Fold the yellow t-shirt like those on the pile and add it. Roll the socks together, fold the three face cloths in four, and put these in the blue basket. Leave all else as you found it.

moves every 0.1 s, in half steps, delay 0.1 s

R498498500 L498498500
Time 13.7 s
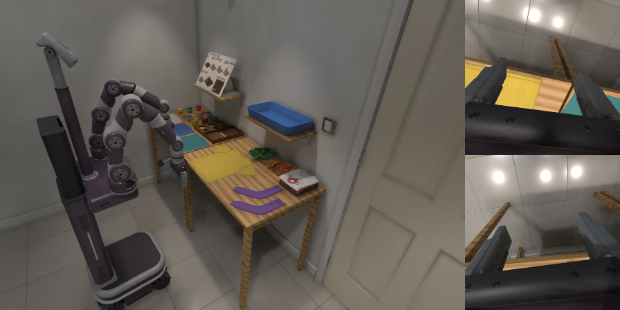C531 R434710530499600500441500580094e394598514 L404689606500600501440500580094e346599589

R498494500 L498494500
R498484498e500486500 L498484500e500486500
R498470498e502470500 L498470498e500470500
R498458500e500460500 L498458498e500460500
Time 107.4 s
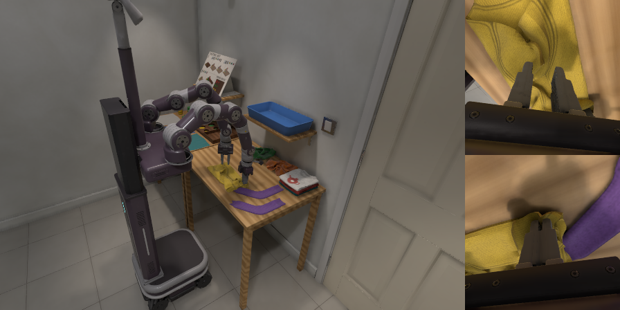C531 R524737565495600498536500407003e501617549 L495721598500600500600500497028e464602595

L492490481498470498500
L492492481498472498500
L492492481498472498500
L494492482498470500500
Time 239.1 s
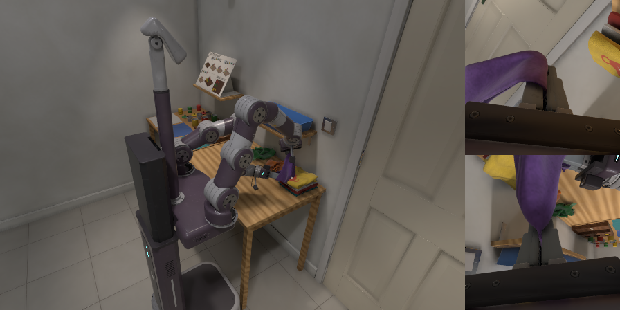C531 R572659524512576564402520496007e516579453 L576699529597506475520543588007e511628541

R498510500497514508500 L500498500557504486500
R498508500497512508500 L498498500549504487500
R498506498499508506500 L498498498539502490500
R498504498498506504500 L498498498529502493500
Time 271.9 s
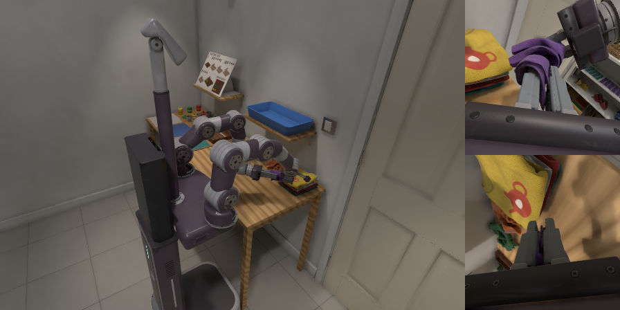C531 R581707533516578560470562427011e528620464 L564698532597507476478477405014e506626545

L469496507
L468498505
L473496507
L480496504
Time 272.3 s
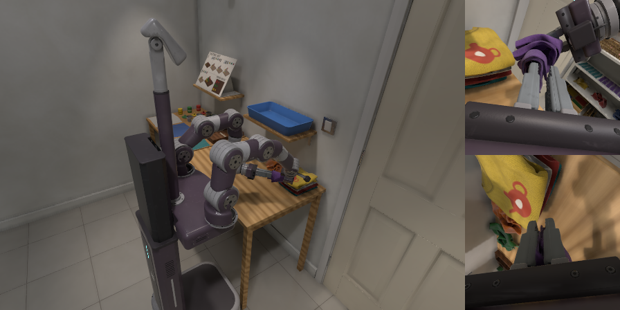C531 R581707533516578560470562427011e528620464 L557698534597507476478477405014e503626549

Le478502498
hold
hold
hold
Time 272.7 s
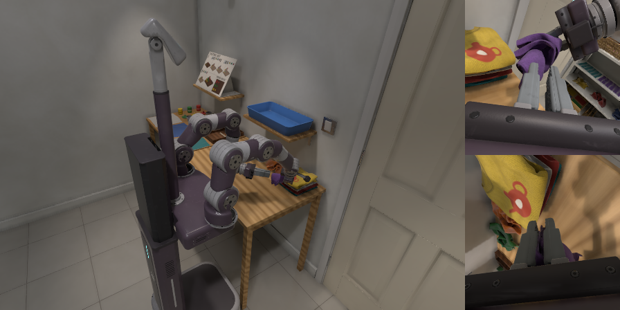C531 R581707533516578560470562427011e528620464 L556698534597507476478477405014e500626549

hold
hold
hold
hold
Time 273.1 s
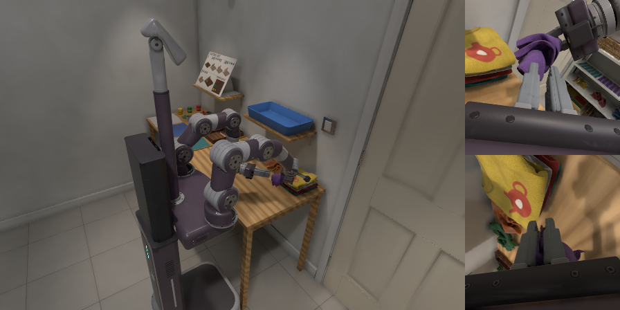C531 R581707533516579560470562427011e528620464 L556698534597507476478477405014e500626549

hold
hold
hold
hold
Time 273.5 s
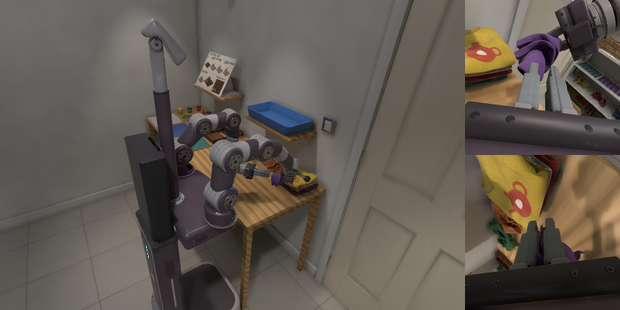C531 R581707533516578560470562427011e528620464 L556698534597507476478477405014e500626549

hold
hold
hold
hold
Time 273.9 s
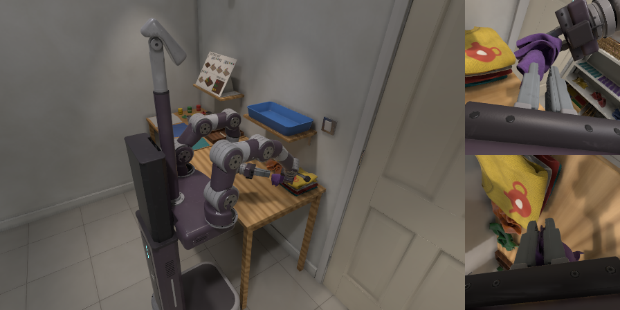C531 R581707533516578560470562427011e528620464 L556698534597507476478477405014e500626549

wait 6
L500500500500500502500
L505504506503498506500
L509510513503496514500
L512514521504492522500
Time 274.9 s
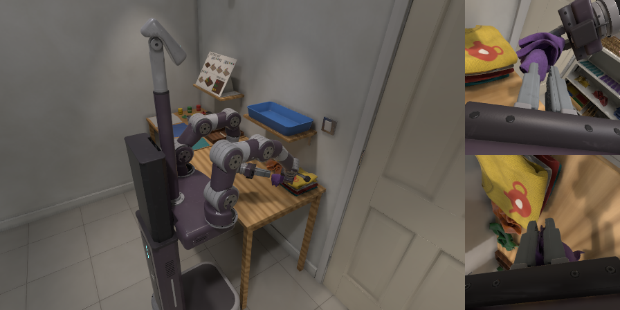C531 R581707533516579560470562427011e528620464 L557699535597510476479477405014e500625549

L513516531507488529500
L512516539506482538500
L507514548504476542500
L495510555503472546500
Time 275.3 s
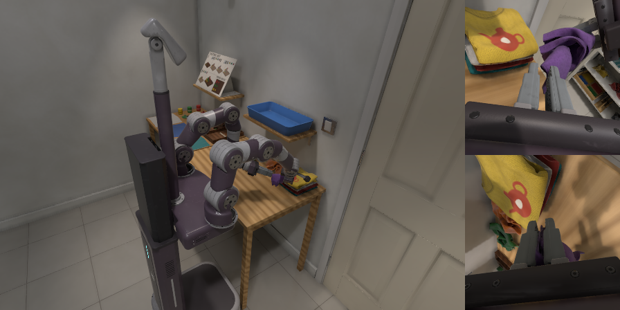C531 R581707533516579560470562427011e528620464 L560703543593533488495478403014e498617547

L482502558499466548500
L464494560493458551500
L429496577479434552500
L388500588463408552500
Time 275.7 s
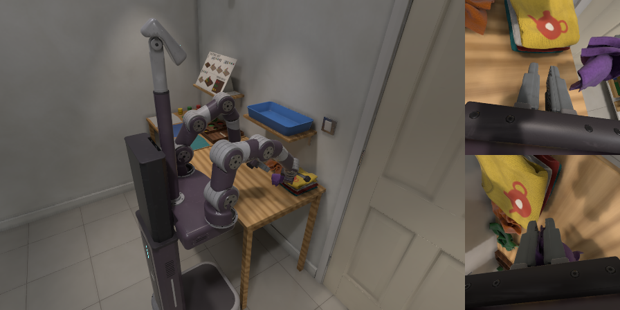C531 R582707533516579560470562427011e528620464 L554703557576564510531478407014e492603541

L362500566450396547500
L356494526444394540500
L368486483439400534500
R498498498 L385476451437408530500
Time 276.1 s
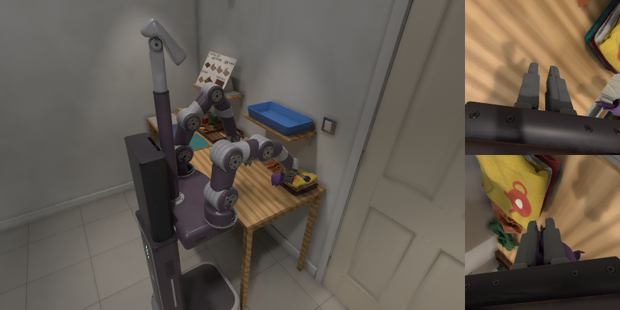C531 R581707533516579560470562427011e528620464 L526703567536591522590472467014e479590538

L407468435438418522500
L430466425441428518500
L454462422447442513500
L473462428455454511500
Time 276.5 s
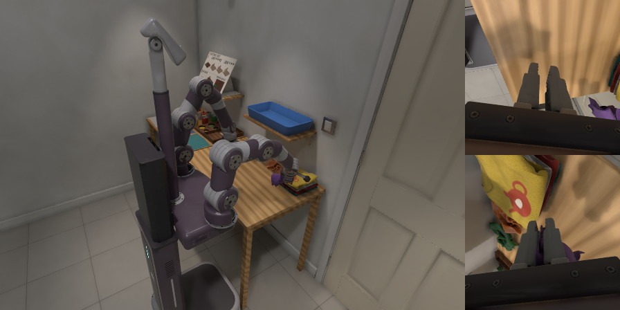C531 R581707533516579560470562427011e528620464 L508696552517598494593486533014e467583534

L484466443465466508500
L492476463474480505500
L496488480486490501500
hold
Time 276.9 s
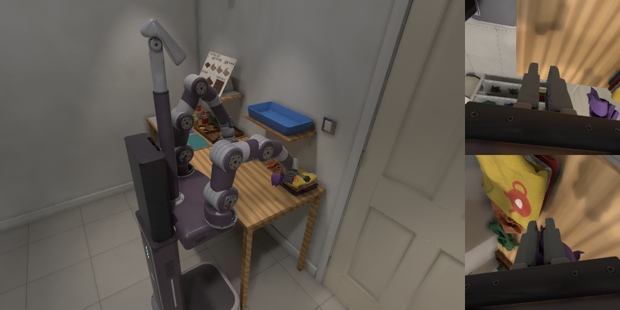C531 R581707533516578560470562427011e528620464 L505689542517595475584499554014e462580531

L498498498
hold
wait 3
R500496498498506502500
R500494498499512506500
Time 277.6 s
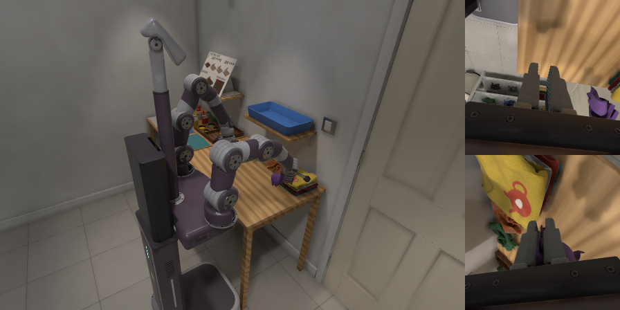C531 R581707533516579560470562427011e528620464 L505689541517595474584500554014e462580531

R498492498499520512500e498492502
R498492498500526516500e494492505
R500490498498530516500e501482510 Le502500502
R500490498498532516500
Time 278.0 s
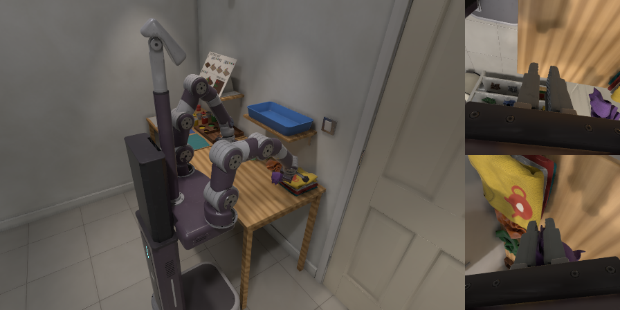C531 R581706533518580557455558432011e528618465 L505689541517595474584500554014e462580531

R498492498498532518500
R498490496498530518500
R500490496498530518500
R500490498498532518500
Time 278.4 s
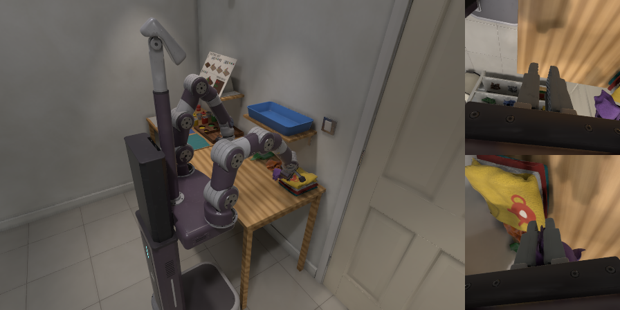C531 R581704533520584551433549444011e529613467 L505689542517595474584500554014e462580531

R498492496498532518500
R498492496498532518500
R498492498498532518500e510478515 Le500502500
R498494498498532518500
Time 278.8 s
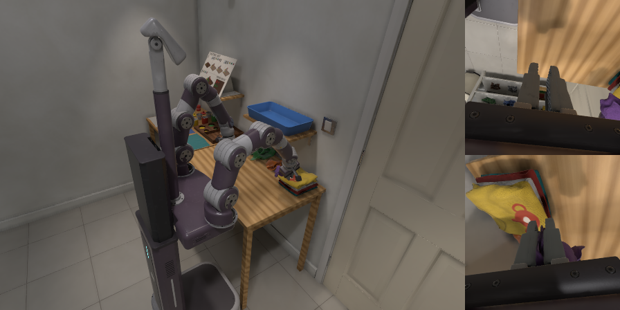C531 R582703532520587545416539462011e530608470 L505689541517595474584500554014e462580531

R498494496500532518500
R498492496500532516500
R496494496498532518500
R496494498498532518500
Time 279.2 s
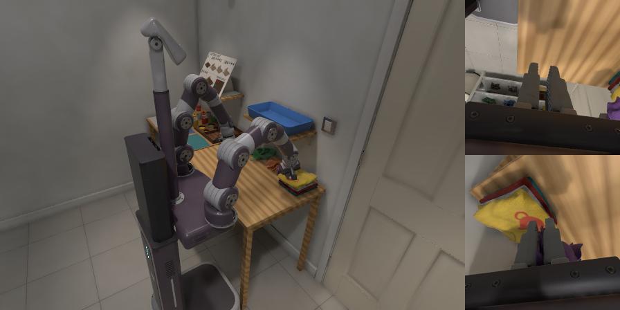C531 R581701532518590539405527483011e531605472 L505689542517595474584500554014e462580531

R498494498498530518500
R498494498500532518500
R498496496500532518500
R496494496498530518500
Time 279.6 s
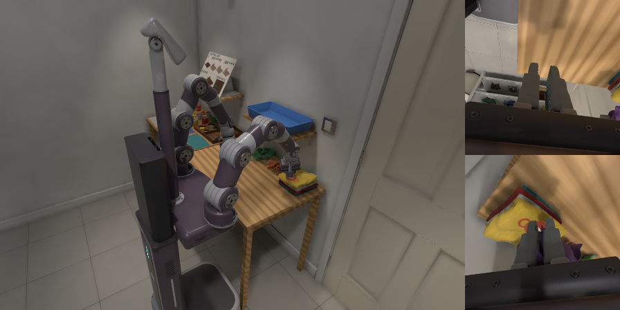C531 R581700532515593534401513506011e532605474 L505689542517595474584500554014e462580531

R496494498498532518500
R498494498498532518500
R498494498500532518500
R496494498500532518500
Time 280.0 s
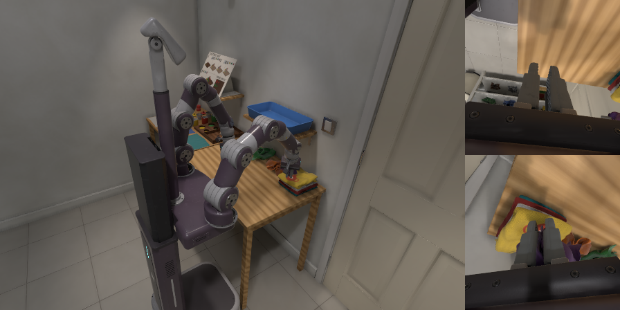C531 R581700531509595529404500529011e534605475 L505689542517595474584500554014e462580531

R496494498498530516500
R496496498498530516500
R496496498500532518500
R496496498500532518500
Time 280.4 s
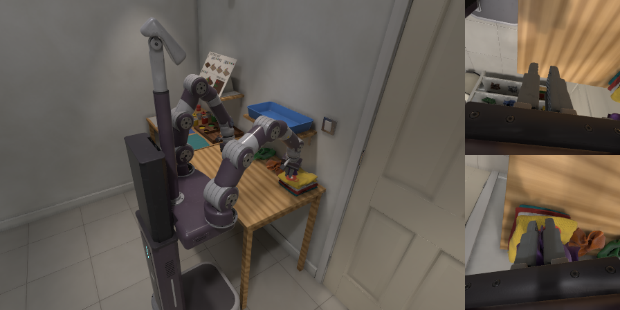C531 R580699531504596526415490551011e535606476 L505689541517595474584500554014e462580531

R498494498498530518500
R496494498498530518500
R496498498500532518500
R498496498500530516500
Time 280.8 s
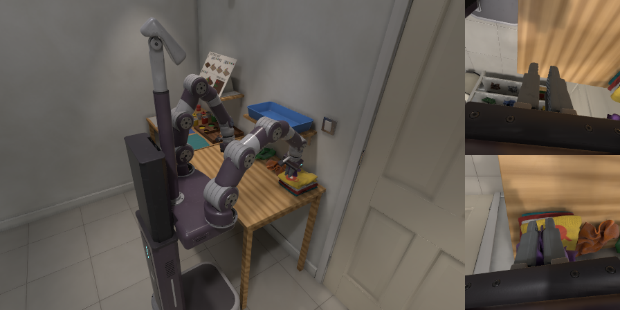C531 R579698531497597525431480570011e537607477 L505689541517595474584500554014e462580531

R496498498499524512500
R496498500499516508500
hold
R500498498500502502500
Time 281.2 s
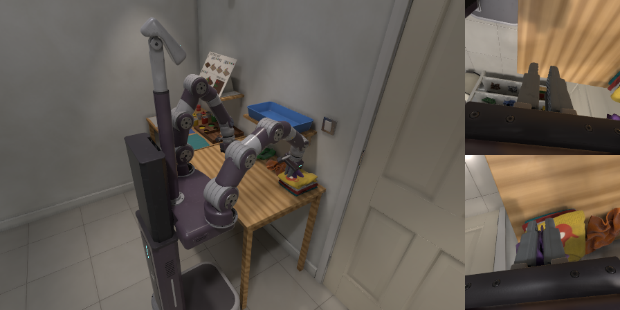C531 R579698531492596525447475581011e538608477 L505689541517595474584500554014e462580531

R500498498
hold
hold
hold
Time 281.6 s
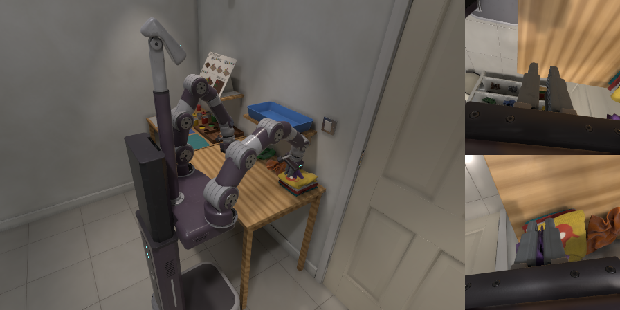C531 R579698531491596525448474581011e539608477 L505689541517595474584500554014e462580531

hold
hold
hold
hold
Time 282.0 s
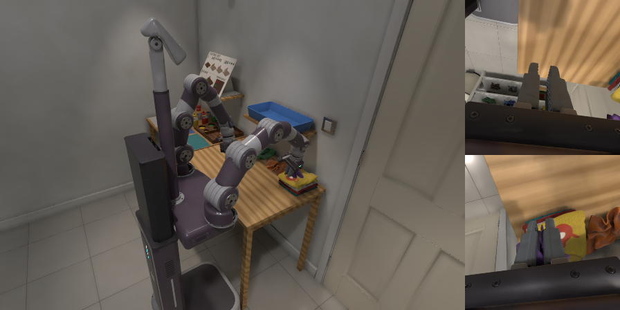C531 R579698531491596525448474581011e539608477 L505689541517595474584500554014e462580531

hold
hold
hold
hold
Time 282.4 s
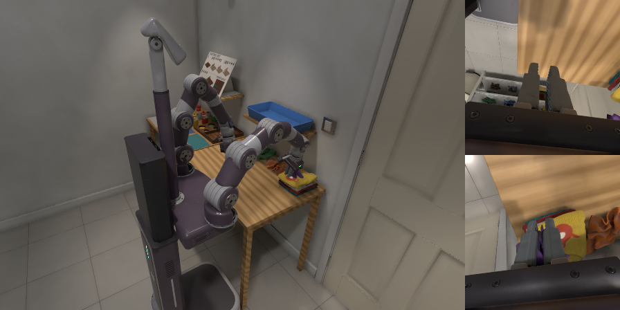C531 R579698531491596525448474581011e539608477 L505689541517595474584500554014e462580531

hold
hold
hold
hold
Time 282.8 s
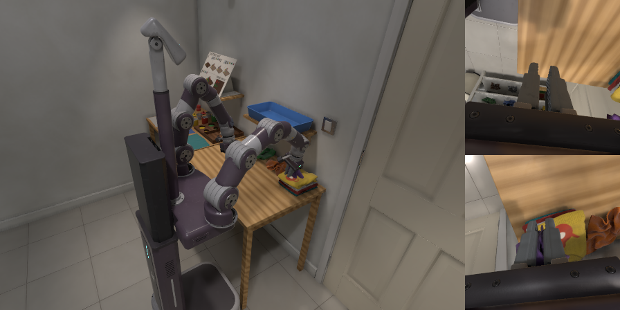C531 R579698531491596525448474581011e539608477 L505689541517595474584500554014e462580531

hold
R498496498 L498496498
R498490498 L498490498e500494502
R498480498e500482500 L500482498e504482504
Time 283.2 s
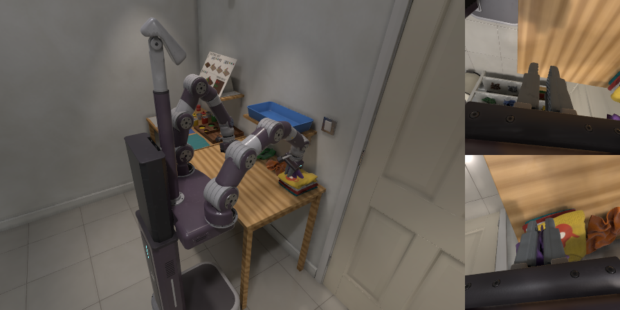C531 R579698531491596525448474581011e539608477 L505689541517595474584500554014e462580531

R500472498e500474502 L500474500e504474504
R500466498e502468502 L498466498e502468502
R498460498e500462500 L498458498e502460502
R498452498e500454500 L498452498e502454502
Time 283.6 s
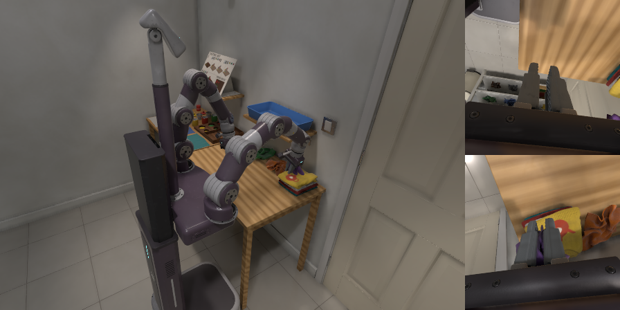C531 R579691531491596525448474581011e539603477 L505682541517595474584500554014e462574531

R498446498e500452500 L498446498e498452498
R500440500e498450498 L500440498e493452495
R498446498e500454500 L500448498e498456498
R498454498e500458500 L500456498e502458504
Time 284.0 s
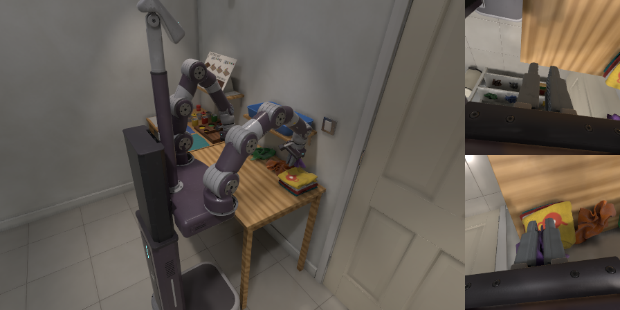C531 R579679531492596525448474581011e538592477 L505671541517595474584500554014e461564530

R498456498e500458500 L498456500e502458502
R500454498e500456500 L498454500e500456500
R498456498e502458502 L498458498e502458502
R498456498e500458502 L498456498e504458502
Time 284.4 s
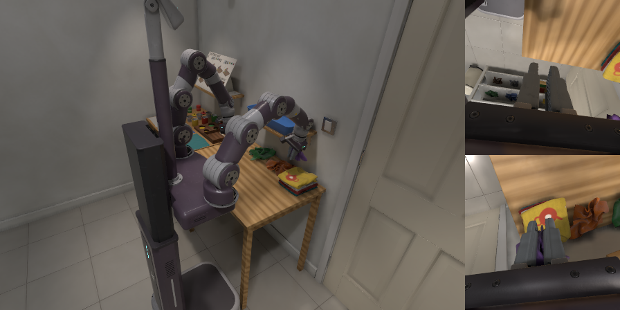C531 R579670531491596525448474581011e538582476 L505661542517595474584500554014e460554530

R498456498e500458500 L500454498e502456502
R500452498e500456500 L500454498e502456502
R500452498e500456500 L498454498e502456502
R498454498e500456500 L498452498e500456500
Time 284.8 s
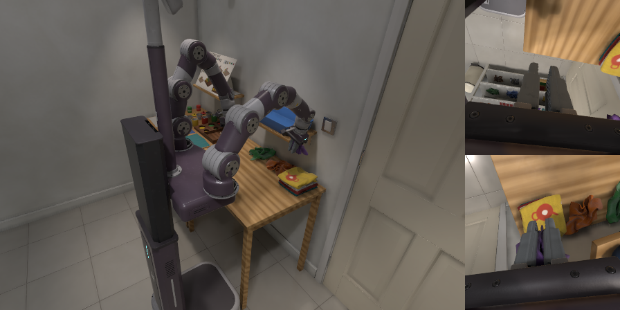C531 R579660531491596525448474581011e538572476 L505652542517595474584500554014e461544530

R498458498e500458502 L498456498e502458502
R498458498e500460502 L498458498e504458502
R498454498e500458500 L500456498e502458502
R498454498e500458500 L500456498e502458502
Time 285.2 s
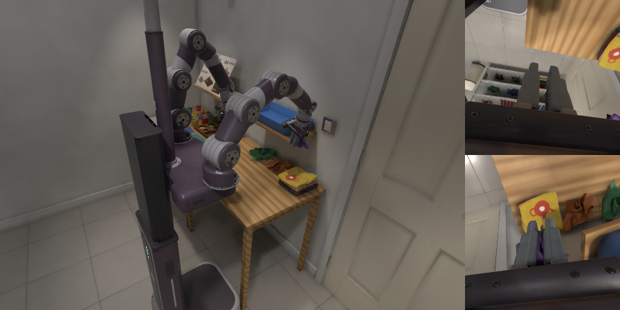C531 R579651531491596525448474581011e538563477 L505642542517595474584500554014e461535530

R498452498e500456500 L498454498e500458500
R500454498e500458502 L498454498e500458500
R498458498e502460502 L498458498e502460502
R498458498e502460502 L498458498e504460504
